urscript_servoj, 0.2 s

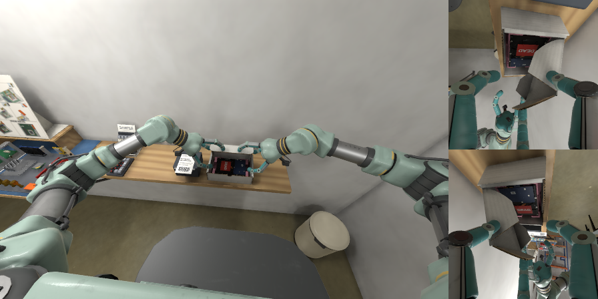R joints 74 44 -85 108 -113 50 90, 528 -55 169, 27 65 -71, -80 56 22, 88, tips 0 -52 147, 45 26 147, -45 27 147. L joints 56 44 -58 106 102 -70 -72, 531 98 170, 24 -66 -71, 82 53 -22, 88, tips 0 52 146, 45 -26 147, -44 -27 147. Torso joints 457. Base. Head 6 46. Camera 106 8 643, 69 7 -72, 10 -100 0
servoj([1.2891, 0.7607, -1.4796, 1.8877, -1.9656, 0.8787, 1.5676]) # right
rq_move(97) # right
set_thumb([0.000, -0.052, 0.147]) # right
set_index([0.045, 0.026, 0.147]) # right
set_middle([-0.045, 0.027, 0.147]) # right
servoj([0.9837, 0.7734, -1.0139, 1.8474, 1.7884, -1.2279, -1.2627]) # left
rq_move(98) # left
set_thumb([0.000, 0.052, 0.146]) # left
set_index([0.045, -0.026, 0.147]) # left
set_middle([-0.044, -0.027, 0.147]) # left
set_torso([0.457])
set_base([0.000, 0.000, 0.0000])
set_head([0.0979, 0.8005])

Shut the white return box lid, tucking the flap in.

servoj([1.3733, 0.6888, -1.5737, 1.9558, -2.2719, 1.0389, 1.7566]) # right
rq_move(101) # right
set_thumb([0.000, -0.050, 0.147]) # right
set_middle([-0.041, 0.028, 0.147]) # right
servoj([1.0512, 0.7337, -1.1062, 1.9382, 1.5810, -1.3452, -1.0465]) # left
rq_move(101) # left
set_thumb([0.000, 0.051, 0.146]) # left
set_middle([-0.041, -0.028, 0.147]) # left
set_base([0.000, 0.000, -0.0001])
set_head([0.0956, 0.8005])
